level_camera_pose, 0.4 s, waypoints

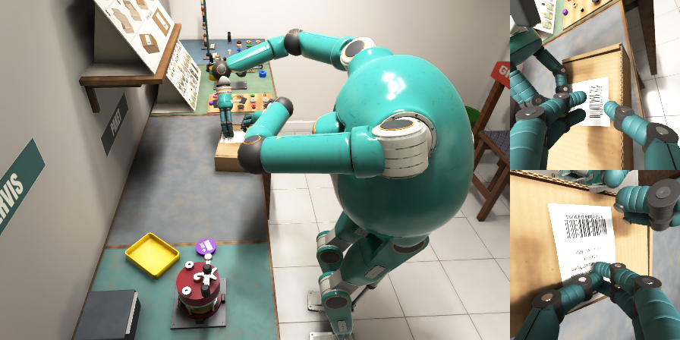R -96 757 1143, 12 83 -54, -7 -53 -84, 0, tips 0 1 143, 12 7 146, -12 6 146. L -11 725 1118, -41 71 57, 85 53 -4, 20, tips 0 19 145, 12 -18 147, -12 -18 147. Base. Camera 838, 0 63 77, 100 0 0
R476689536512583446493447416000t500500500i500500500m500500500 L497681530459571557585553496020t500500500i500500500m500500500 B500500500

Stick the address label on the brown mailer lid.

R479685535511584447493448415000i500496498m500496499 L494675512459571558584554495020
